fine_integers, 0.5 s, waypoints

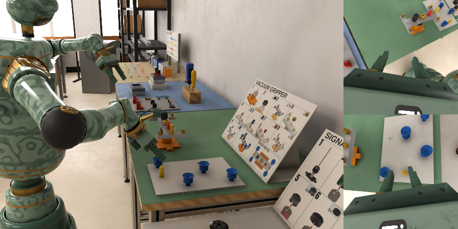R 442 -295 91, 59 7 -80, 9 -100 -2, 38. L 424 258 238, 44 -46 -77, -72 -70 1, 64. Base. Camera 151 -1218 555, 32 89 -32, 94 -34 0
44241,-29528,9148,-29395,-1268,-9708,3839,42409,25774,23790,25123,-10597,8965,6384,0,0,0

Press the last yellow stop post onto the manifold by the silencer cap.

43839,-30244,7533,-29405,-1272,-9641,3839,42452,25785,23769,25134,-10598,8959,6384,-4,-9,0
